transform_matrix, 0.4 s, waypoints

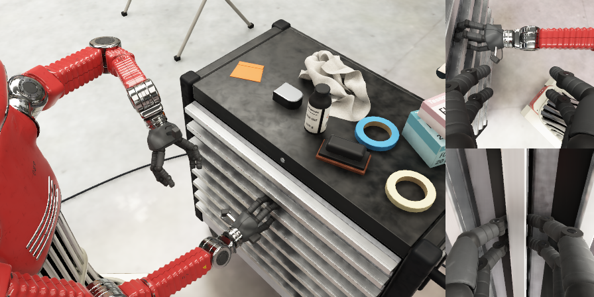R 705 157 743, 74 67 -6, 4 4 100, 14, tips 18 -15 146, 18 15 146, -18 15 146, -18 -11 146. L 444 159 914, 38 -49 -78, -74 -67 6, 79, tips 18 48 147, 18 -48 147, -18 -48 147, -18 48 147. Camera 568 -595 1877, -1 66 -75, 100 -1 -2
right matrix: -0.672 0.040 0.740 0.705 0.741 0.042 0.670 0.157 -0.004 0.998 -0.058 0.743; gripper: 0.014; thumb: 0.018 -0.015 0.146; index: 0.018 0.015 0.146; middle: -0.018 0.015 0.146; ring: -0.018 -0.011 0.146
left matrix: 0.553 -0.740 0.384 0.444 -0.554 -0.670 -0.493 0.159 0.623 0.060 -0.780 0.914; gripper: 0.079; thumb: 0.018 0.048 0.147; index: 0.018 -0.048 0.147; middle: -0.018 -0.048 0.147; ring: -0.018 0.048 0.147

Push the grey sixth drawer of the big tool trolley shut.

right matrix: -0.670 0.052 0.741 0.705 0.742 0.046 0.668 0.157 0.000 0.998 -0.070 0.742; gripper: 0.022; thumb: 0.018 -0.021 0.146; index: 0.018 0.021 0.145; middle: -0.018 0.020 0.145; ring: -0.018 -0.018 0.146
left matrix: 0.552 -0.740 0.384 0.444 -0.554 -0.670 -0.494 0.159 0.623 0.060 -0.780 0.914; gripper: 0.080
